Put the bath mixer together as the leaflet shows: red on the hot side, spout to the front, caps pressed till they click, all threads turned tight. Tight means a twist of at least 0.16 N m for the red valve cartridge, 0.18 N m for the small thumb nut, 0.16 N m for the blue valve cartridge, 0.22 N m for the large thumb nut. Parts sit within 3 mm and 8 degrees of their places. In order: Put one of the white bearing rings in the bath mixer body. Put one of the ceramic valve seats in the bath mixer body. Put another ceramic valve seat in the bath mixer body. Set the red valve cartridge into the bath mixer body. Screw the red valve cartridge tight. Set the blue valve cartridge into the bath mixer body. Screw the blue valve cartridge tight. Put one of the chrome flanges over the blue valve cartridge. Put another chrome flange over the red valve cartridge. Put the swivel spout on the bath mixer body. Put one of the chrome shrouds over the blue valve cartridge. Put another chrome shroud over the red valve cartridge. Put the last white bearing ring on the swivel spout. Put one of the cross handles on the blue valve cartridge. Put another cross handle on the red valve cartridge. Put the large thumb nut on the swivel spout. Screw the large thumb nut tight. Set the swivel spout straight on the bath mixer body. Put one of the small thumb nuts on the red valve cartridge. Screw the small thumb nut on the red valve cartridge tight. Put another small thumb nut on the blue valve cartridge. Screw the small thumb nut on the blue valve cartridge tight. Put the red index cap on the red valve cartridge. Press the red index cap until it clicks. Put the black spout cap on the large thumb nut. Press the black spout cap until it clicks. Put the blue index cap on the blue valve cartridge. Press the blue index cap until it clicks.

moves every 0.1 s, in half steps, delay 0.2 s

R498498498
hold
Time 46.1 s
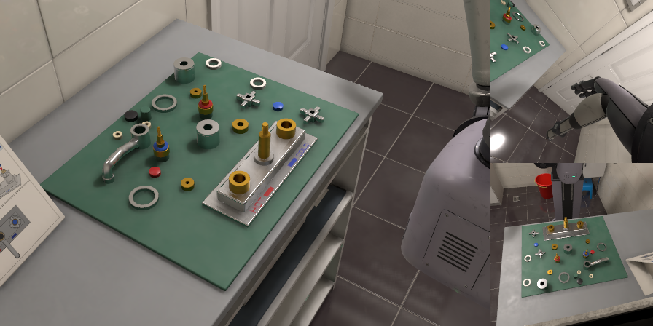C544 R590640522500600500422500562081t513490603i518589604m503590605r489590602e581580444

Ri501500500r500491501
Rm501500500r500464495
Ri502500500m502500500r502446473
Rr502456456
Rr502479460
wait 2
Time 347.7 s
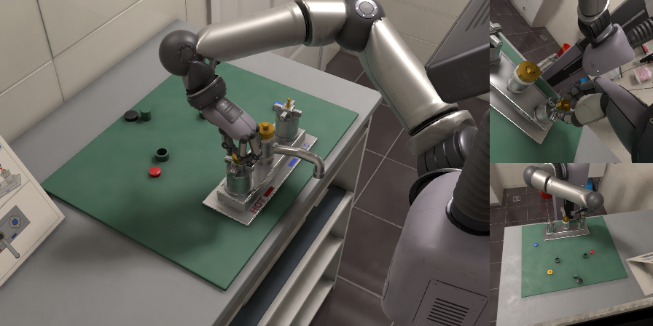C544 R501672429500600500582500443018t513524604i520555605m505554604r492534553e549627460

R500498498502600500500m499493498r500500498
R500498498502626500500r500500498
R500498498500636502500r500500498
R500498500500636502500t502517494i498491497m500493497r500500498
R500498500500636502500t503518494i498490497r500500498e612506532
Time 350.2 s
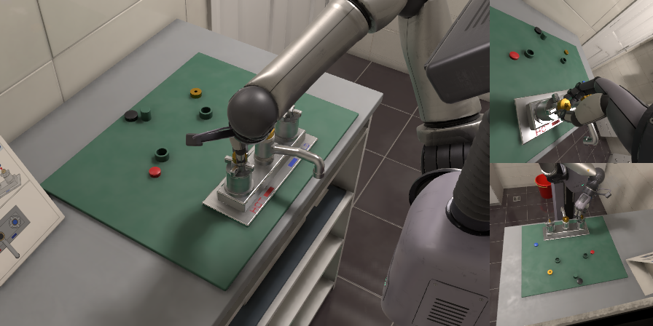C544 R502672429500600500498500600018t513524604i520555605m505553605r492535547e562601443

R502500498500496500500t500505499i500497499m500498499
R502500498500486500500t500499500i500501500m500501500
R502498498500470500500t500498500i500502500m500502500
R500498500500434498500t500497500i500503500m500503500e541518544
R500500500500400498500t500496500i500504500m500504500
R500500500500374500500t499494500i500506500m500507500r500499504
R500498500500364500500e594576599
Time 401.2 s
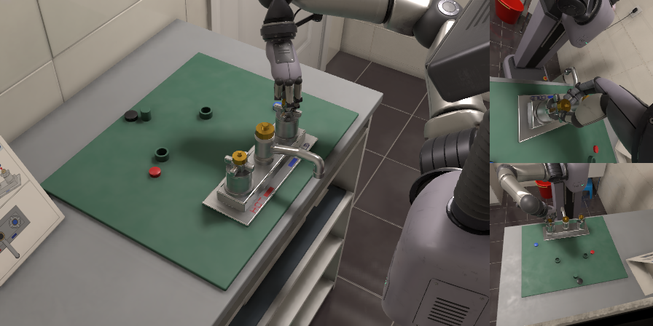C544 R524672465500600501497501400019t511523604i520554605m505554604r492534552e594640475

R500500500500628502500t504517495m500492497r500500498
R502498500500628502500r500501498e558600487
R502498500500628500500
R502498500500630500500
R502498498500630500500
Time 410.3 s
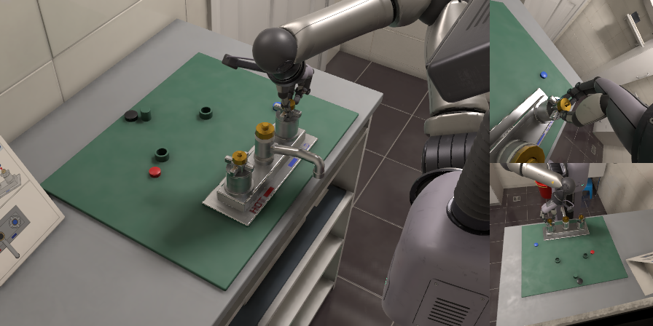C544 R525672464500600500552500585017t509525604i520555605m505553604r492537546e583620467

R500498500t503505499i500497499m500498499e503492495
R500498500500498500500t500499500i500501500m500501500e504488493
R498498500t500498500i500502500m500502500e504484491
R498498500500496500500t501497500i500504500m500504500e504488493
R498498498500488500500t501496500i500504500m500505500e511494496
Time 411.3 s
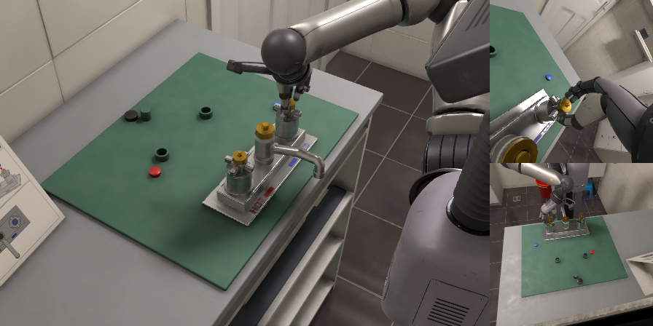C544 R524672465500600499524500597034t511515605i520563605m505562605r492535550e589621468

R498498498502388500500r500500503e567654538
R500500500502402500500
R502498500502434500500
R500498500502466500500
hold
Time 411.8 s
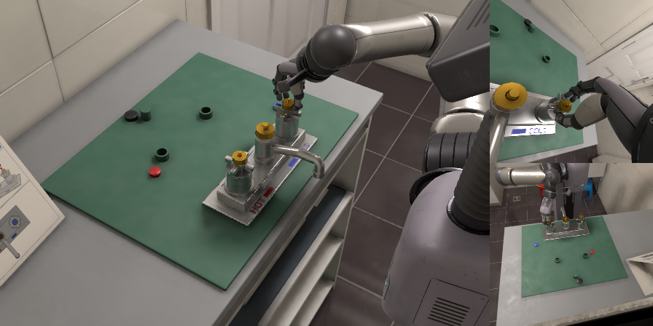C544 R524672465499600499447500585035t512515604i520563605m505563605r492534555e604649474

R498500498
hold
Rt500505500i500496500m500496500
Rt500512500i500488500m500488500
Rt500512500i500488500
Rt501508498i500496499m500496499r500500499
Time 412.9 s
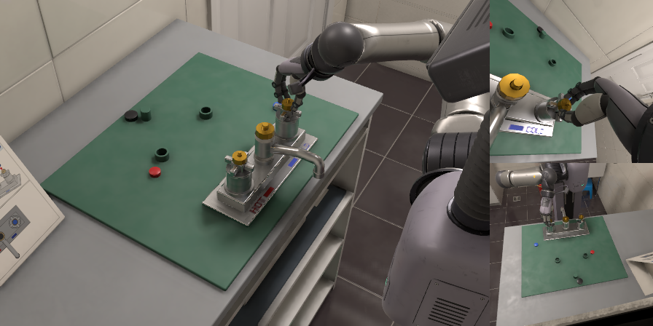C544 R525672465500600500445500584017t513525604i520555605m505555605r492534553e604650474

R500498500500504500500r500500498
R500498500500512500500r500500498
R500498500500536498500e475466502
R500498498500560498500m501488495r500500498
R498498498500576500500
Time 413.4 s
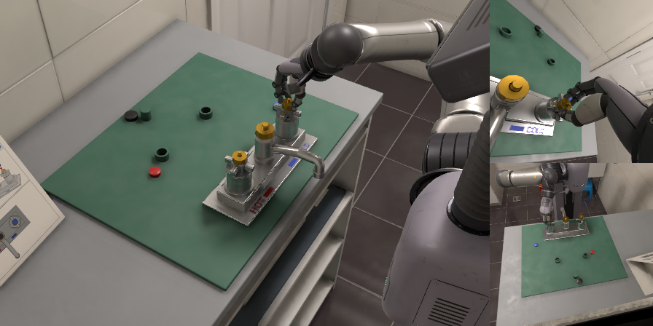C544 R524672465500600500456500590017t511525604i521555605m504554604r492534550e603648474

R500498498500574500500
R502498498502552500500t508528488m499486494r500501499
R502498498
Rt512524490i497488496m499487495r500501499
Rt512526489i497487495m499487494r500501499
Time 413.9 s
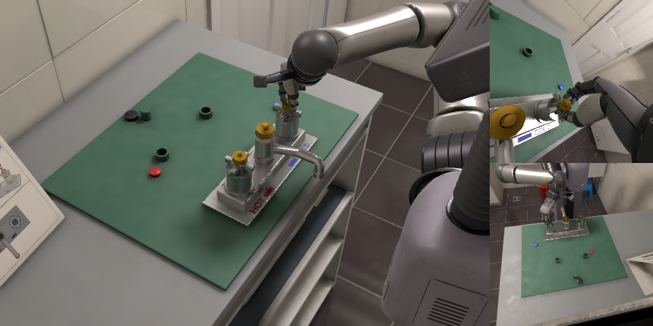C544 R524672465500600500494500600015t506526603i521554605m505554605r492535548e594637474

Rt513527488i496486495
R500498498500504500500t513528488m499487494r500501499
R500498498498522500500
R500498498498540500500
R498498498500538500500
Rt514528487i498484494
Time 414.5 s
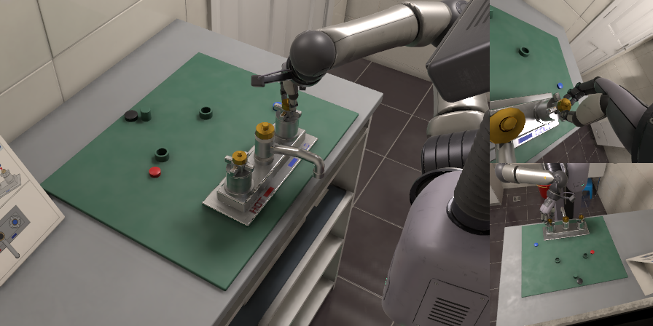C544 R525672465500600500500500600015t507526604i520555605m505553605r492536547e592634473

hold
hold
Rt516528487i496485494
R498498500500504500500
R498498500500522500500t516527487e488476491
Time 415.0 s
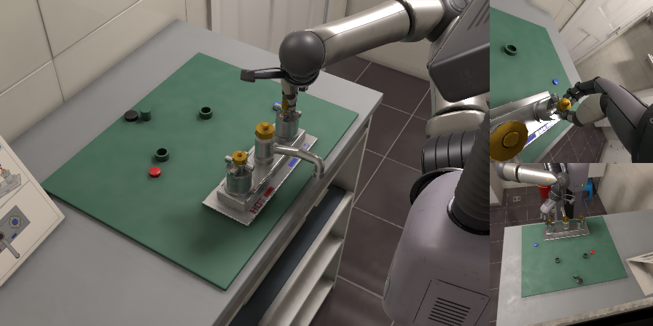C544 R525672464500600500513500599015t507526603i522554605m505553605r492536547e590632473

R498498498500540500500e477456483
R498498498500538500500
Rt517528487
hold
hold
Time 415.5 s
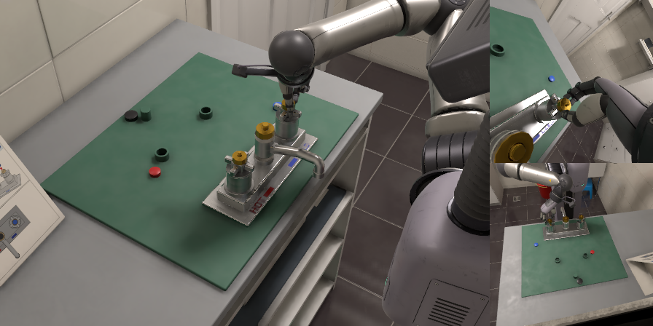C544 R525672464500600500531500595015t508526603i521555605m505553604r492536547e587627471

Rt516528487i497483494m499493497
Rt512521491i498487495m500496498
Rt504507498i499495499m500499499
Rt500499500i501500500m501501500
R491498502t500498500i500502500m500502500
Rt501497500i500503500m500503500
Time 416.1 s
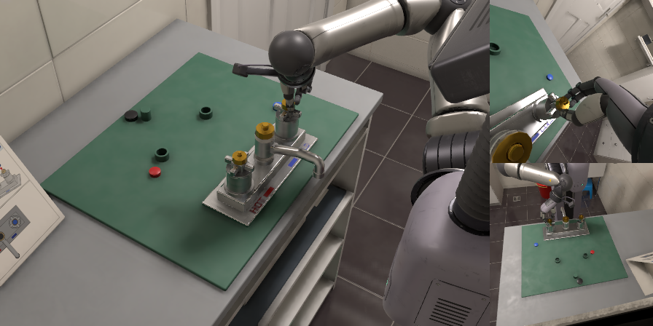C544 R525672464500600500532500595016t509525604i520556605m505550603r492536547e587627471

Rt502496500i500504500m500504500
Rt504489500i500509500m501513501r500499504
Rt504488500i500506500m501515501
Rt502493501i500503500m501512502r500500505
Rt501498501m500504501r500499505
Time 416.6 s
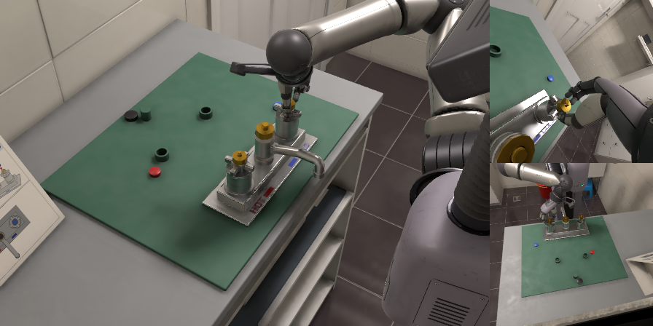C544 R524672465500600500532500595035t512515604i520564605m505562604r492535549e586627471

R498496498500498500500m500499501
R487480493500488500500t500502500r500499503
R472466489500472500500t500501500
R441470478500444500500
R416488471500420500500
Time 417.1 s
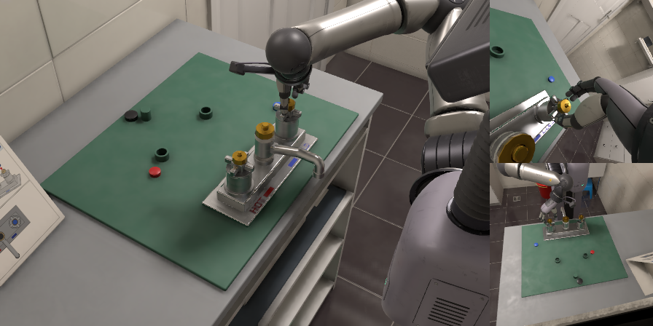C544 R523670464500600500526500597038t513514605i520564605m506565606r492534555e586625470

R397510466500402500500
R391524465500396500500e470508504
R389534464500392500500e470518507
R388540462500392502500e467522509
R388544462500392502500e466522507
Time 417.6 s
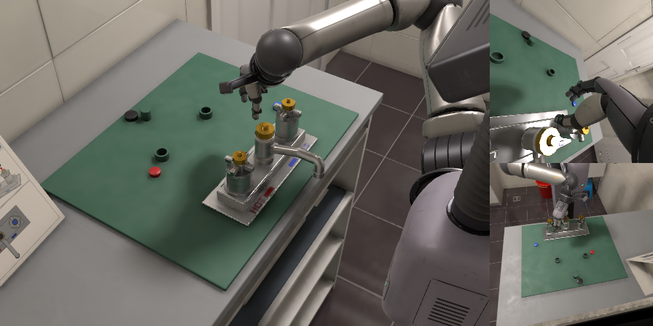C544 R502671458501600500460501592038t513514605i520564605m506565606r492534555e580624469

R388546462500392502500e458524505
R390548462500392502500e450528503
R389546464500392502500e440532501
R391548465499394504500
R396546468499402504500
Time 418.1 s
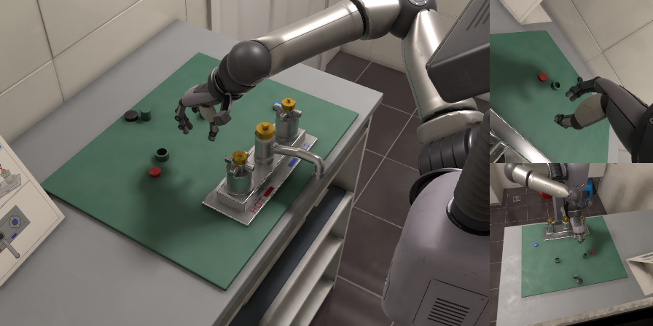C544 R478681450502600500406502534038t513514605i520564605m506565606r492534555e569629470

R416548473499422504500
R441544480499444504500
R468532489500468502500
R487514495500486502500
hold
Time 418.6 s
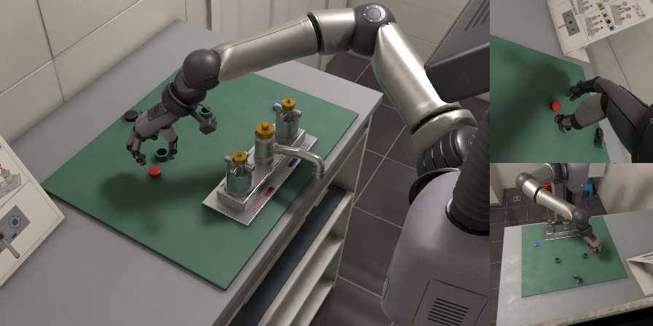C544 R461691445500600500402501480038t513514605i520564605m506565606r492534555e556636468

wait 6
R502498498
hold
hold
hold
R501514494
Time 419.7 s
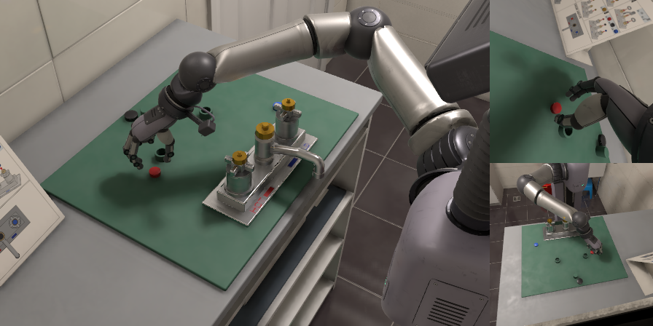C544 R461691445500600500402500479038t513514605i520564605m506565606r492534555e555637468

R502530492
R502536492
R501530496
R500516498
hold
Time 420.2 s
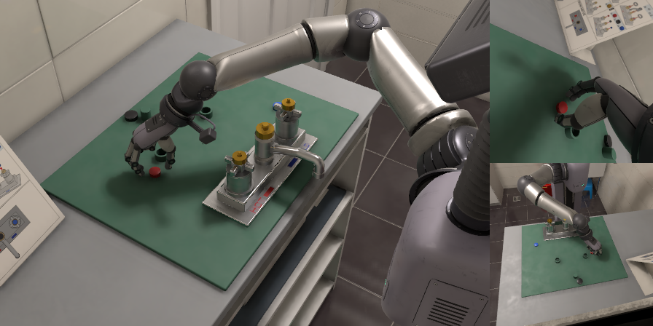C544 R461697444500600500402500479038t513514605i520564605m506565606r492534555e555638468

hold
hold
Rt500504500i500496500m500495500
Rt500512500i500488500m500487500
Rt500512500i500488500m500487500
Rt500511500m500494500
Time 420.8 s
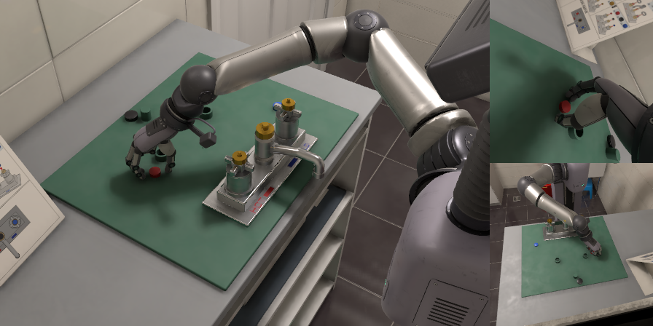C544 R461697444500600500402500479025t513520605i520557606m506557606r492534555e554638468

Rt500504500i500495500m500495500
Rt500506498i499497499m499495498
Rt501513495i499494498m499491496r500500497
Rt501515495
Rt501517495i499492498m500491497
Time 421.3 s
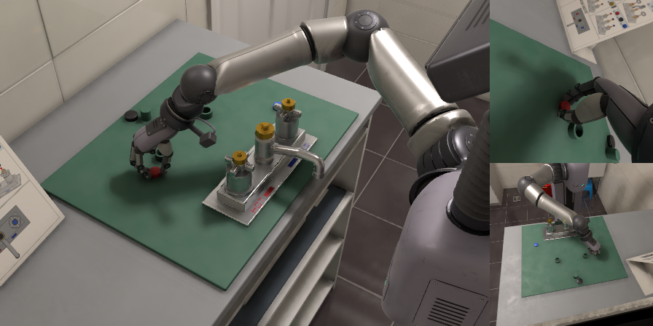C544 R461697444500600500402500479016t513524605i520552605m505553606r492534555e554638468

R500494498m500491497r500500498
R500488498t501515495r500500498
R500478498m500490496r500500498e503502503
R500472498e505502503
R502468498t501516495r500500498e506496501
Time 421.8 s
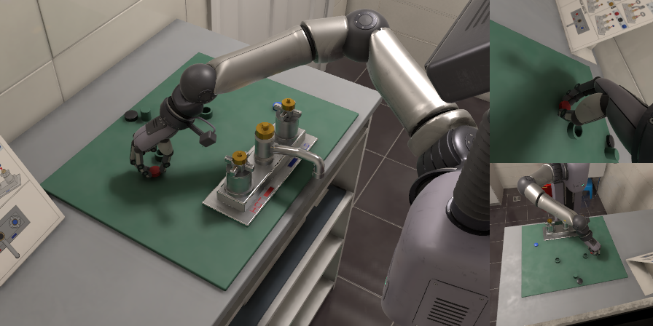C544 R461695444500600500402500479015t513525604i520551606m505552606r492534550e555638468

R500468498
R500476498
R500486498r500501498
hold
hold
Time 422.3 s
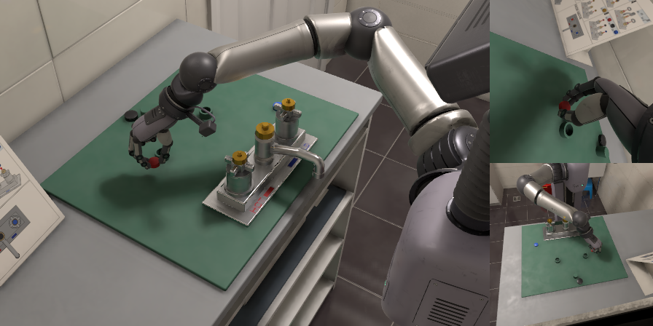C544 R461691444500600500402500479015t513524604i520551606m506552606r492534548e555637468

hold
R516484491500498500500
R535468483
R559450475500498500500
R577440466500498500500
R589434463500496500500t502518494i498492497m499490495r499501500
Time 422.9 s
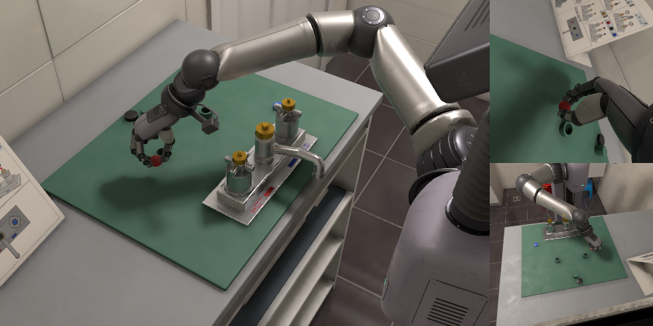C544 R465687443500600500402500478015t513524604i520551606m506552606r492535547e560635469

R595432460t502520493i498491496m499489495e576488517
R598430459500496498500t502522492i498490496m499488494e575496515
R598430459500496498500
R593434460
R587438462498496498500
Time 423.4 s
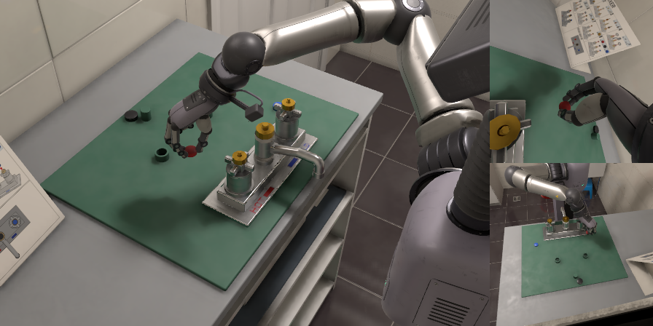C544 R484673435499600500403499476014t513525604i520551605m505552605r491536547e576632472

R573456469
R557472476
R534488485
hold
R503498497
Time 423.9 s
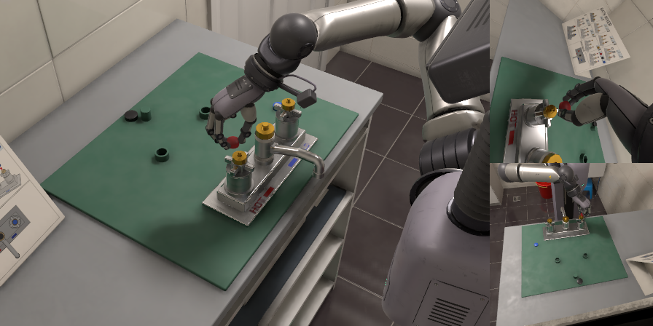C544 R500663429500600500403500474014t513525604i520551605m505552605r491536547e586633473

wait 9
R498500498
hold
hold
R498508498
R498516498502498502500
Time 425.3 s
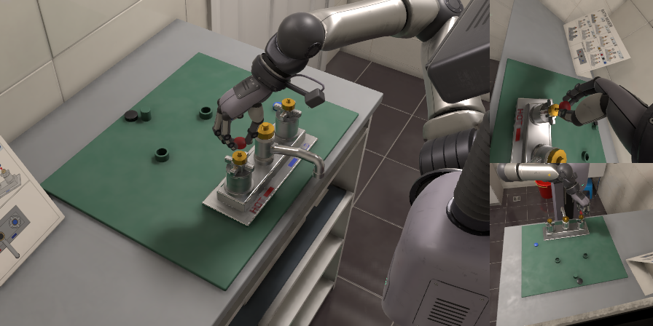C544 R501663428500600500403500474014t513525604i520551605m505552605r491536547e586632473

R500522498
R500522498
R500518498500500500500
R498516498
hold
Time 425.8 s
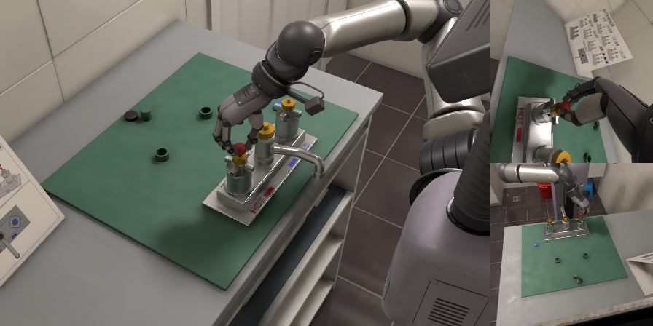C544 R501668428499600500404500473014t513525604i520551605m505552605r491536547e587634474

R500506498
hold
hold
hold
hold
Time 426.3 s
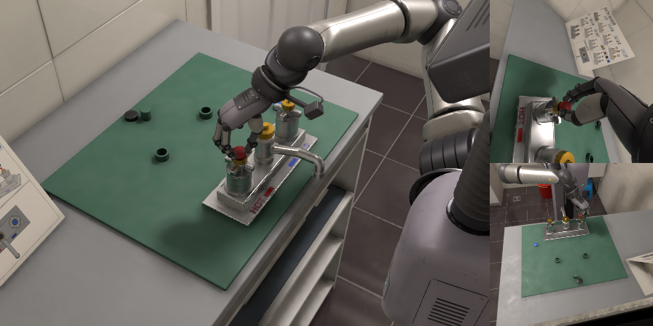C544 R501669428500600500404500473014t513525604i520550605m505552605r491536547e587634474

hold
Rt501511497i499495499m500494498
Rt500501500i500499500m500499500
Rt500499500i500501500m500501500
Rt500498500i500503500m500503500
Rt500497500i500504500m500504500
Rt500493500i500509500m500509500r500499502
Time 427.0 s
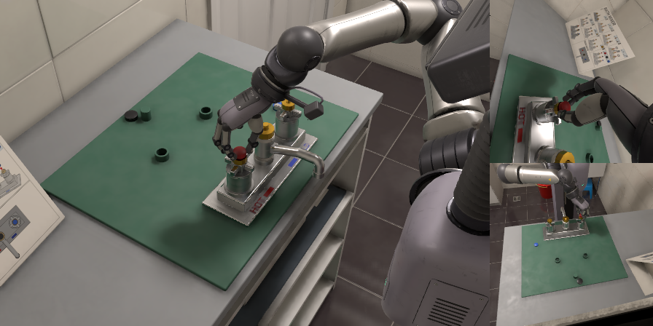C544 R501669428500600500404500473019t512522605i520553605m505554606r491536547e587634474

Ri500509500r501498505
Rt500496500r501498506
Rr500499505
Rr500500504
hold
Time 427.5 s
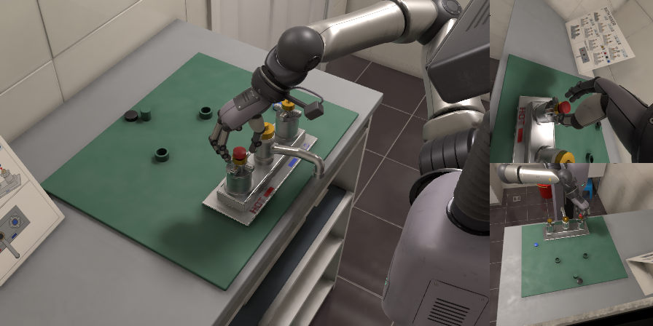C544 R501669428500600500404500473034t512516605i520562605m505562606r492534553e587634474

hold
R495490497
R486474497
R475470494
R465484490
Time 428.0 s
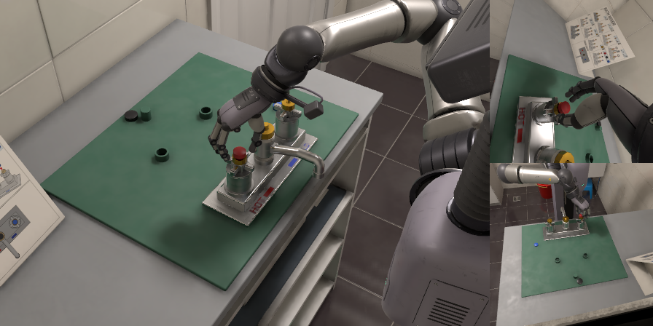C544 R500667428500600500404500473034t512516605i520562605m505563606r492534555e586633473

R468500489
R479510493
R491510496
R498510498
R500512498
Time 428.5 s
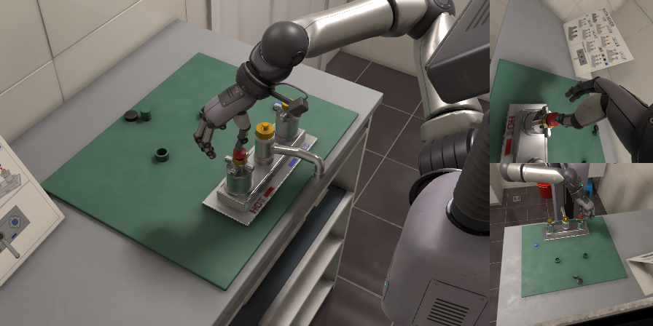C544 R495666427500600500404500473035t512515605i520562605m505563606r492534555e581630472

R500516498t501501500
R500516500
R500516500
R498510500
R498498500
R506490501t502501500
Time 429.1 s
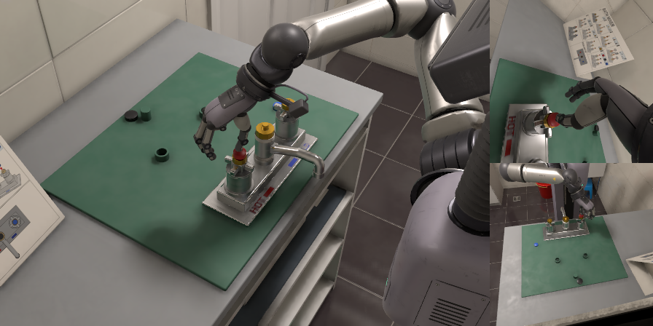C544 R495667427500600500404500473034t512516604i520562605m505563606r492534555e581630472

R521484505
R534490506t501500500
R536508506
R525524506t499499500
R512528503e510524509
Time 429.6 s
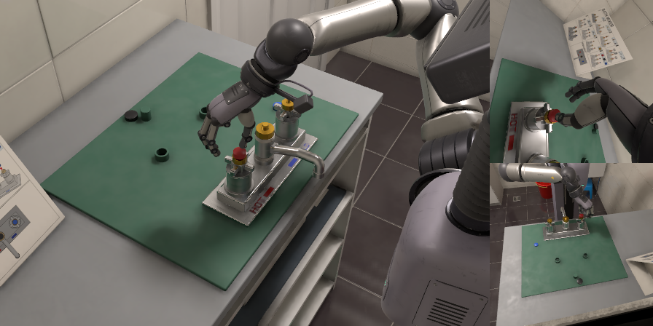C544 R499665428499600500404500473034t513516604i520562605m505563606r492534555e585632473

R504522499t499500500
hold
hold
hold
Rt500504500i500496500m500495500
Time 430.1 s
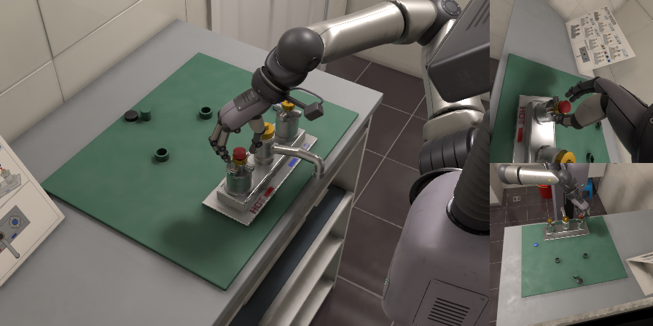C544 R501670429500600500404500473034t512516604i520562605m505563606r492534555e587635474

Rt500512500i500488500m500487500
Rt500512500i500488500
Rt500505499i499497499m500497498
Rt501512496i499496498m500495497r500500498
Rt502521492i498492497m499490495
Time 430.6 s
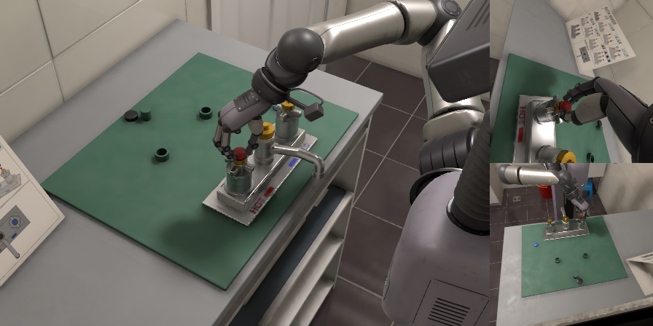C544 R501670429500600500404500473018t513524605i520553605m505554606r492534555e587635474

Rt503525490i499489496m499488495r500500498
R498494498r500500498
R498492500t501518494i499493498m500490496r500500498
Rt502519493i498493498m500489495r500500498
Rt502522491i498492497m500488494r500500498
Rt502525490i498490496m500487494r500500498
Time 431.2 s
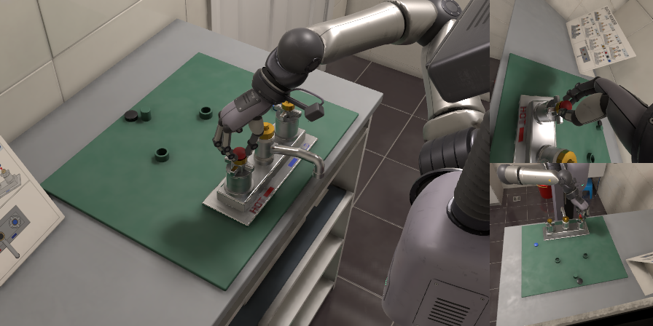C544 R501670429500600500404500473014t513526604i520552605m504552605r492534551e587635474

Ri498489496r500500498
Rm500489495r500500498
Rr500501498
hold
Rt501519493i499492497m500492496
Rt500507498i500497499m500497499r500499500
Rt500499500i500501500m500501500r500499501
Rt500498500i500502500m500502500
Rt500497500i500503500m500503500
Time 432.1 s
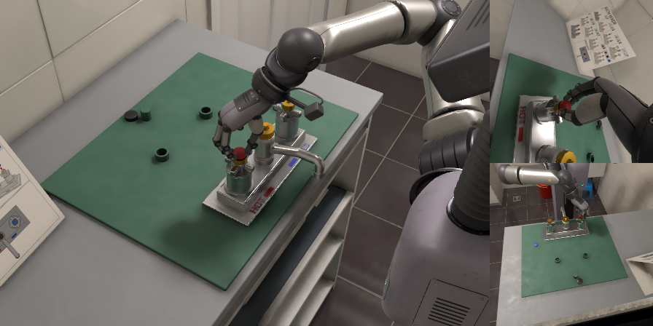C544 R501669429500600500404500473016t513524604i520552605m505553605r492534548e587635474

Rt500497500i500504500m500504500
Rt500488499i500512500m500512500r500500503
Rt500489500i500512501m500511500r500500505
Rm500509500
Rt500497500i500504500r500500504
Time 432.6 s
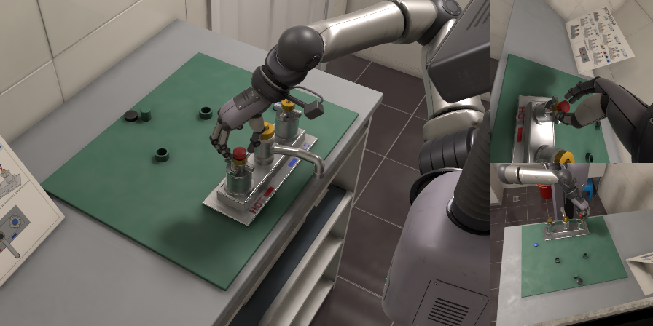C544 R501669429500600500404500473040t513513604i520565605m505565605r492534552e587635474

hold
hold
R498496500
R490482508500506500500
R477472519500514500500
R453484543500530500500
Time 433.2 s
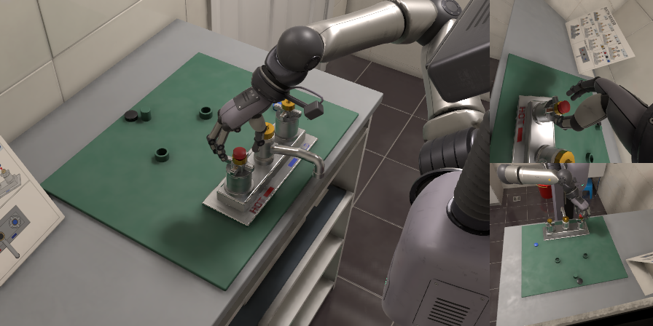C544 R501668429500600500403500474044t513511604i520567605m505568605r492534555e586635474

R434506563500542500500
R419526578500552500500
R413534585500556500500
R413538585502558500500e439488488
R413538587502558500500
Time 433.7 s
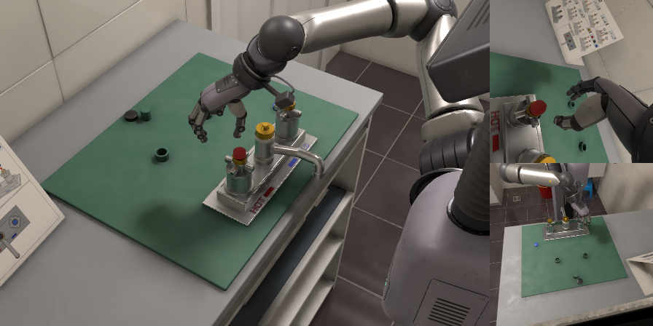C544 R487669442500600499400500504044t513511604i520567605m505568605r492534555e579630472

R413538585502556500500
R413538587502556502500
R413538585502556502500
R413538587502558502500e409512469
R411536586502558500500
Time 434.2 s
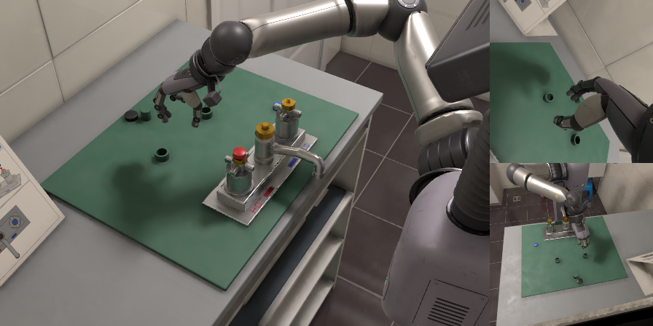C544 R470677459500600500409501541044t513511604i520567605m505568605r492534555e563628468

R413538585502558500500
R416538581502554500500
R421538576502550502500
R439538560502540502500
R458536540502528502500
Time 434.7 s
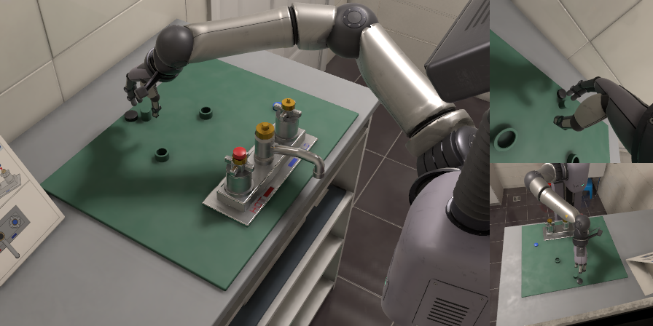C544 R452685478501600500433501574044t513511604i520567605m505568605r492534555e540635457

R479526520
R492512506502506500500
hold
hold
hold
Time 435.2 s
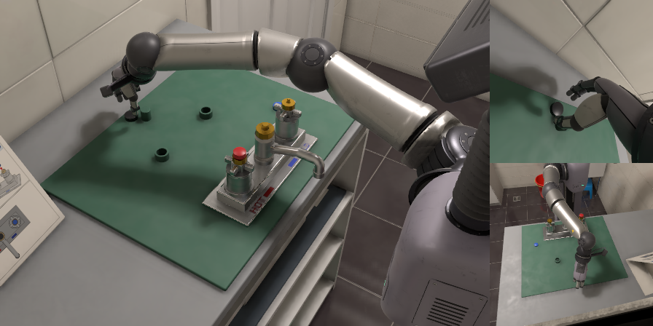C544 R444691485500600500446500584044t513511604i520567605m505568605r492534555e532642450

hold
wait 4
R503496497
hold
hold
R500496498
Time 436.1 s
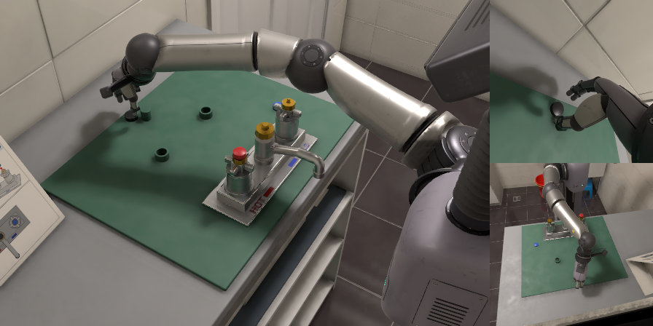C544 R445691485500600500446500584044t513511604i520567605m505568605r492534555e532641450

hold
hold
R500514498
R502530498
R502536498
R502530498
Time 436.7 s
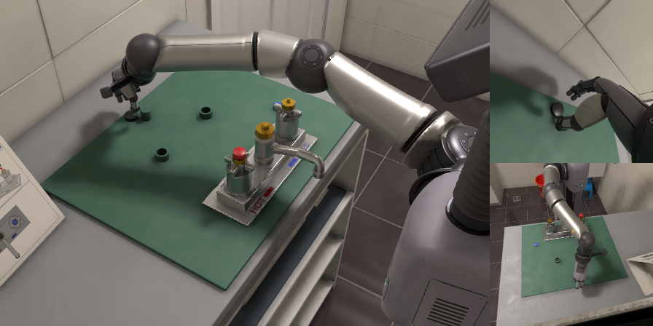C544 R445694485500600500446500584044t513511604i520567605m505568605r492534555e532642450

hold
hold
R500500498
hold
hold
